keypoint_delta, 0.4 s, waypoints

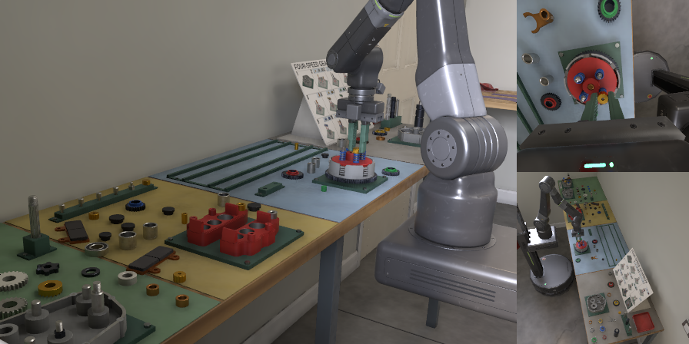R 265 332 1424, 1 100 0, 80 -1 -60, 19. Base. Camera 1283, 1 27 96, 100 -3 0

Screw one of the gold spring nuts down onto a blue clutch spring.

R499500500532501497469501503 B500500500
